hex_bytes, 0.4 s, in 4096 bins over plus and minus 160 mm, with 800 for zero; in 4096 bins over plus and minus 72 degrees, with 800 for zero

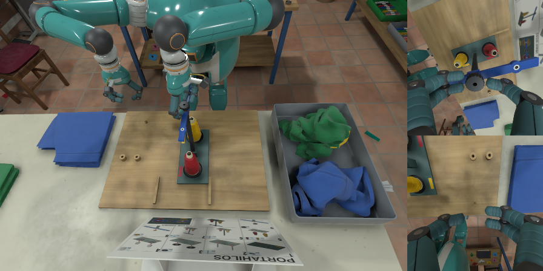R -317 581 567, 0 100 -1, -100 0 2, 32, tips 0 -26 130, 12 24 131, -12 24 131. L -86 493 437, 0 100 0, -38 0 -93, 35, tips 0 26 130, 12 -25 130, -12 -26 131. Base. Camera 1622, -5 83 56, 100 6 0

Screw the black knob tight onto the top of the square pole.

800800800800800800BE38008008008008008008008008008048008028018052DCB90800800800800800800800800800800800800
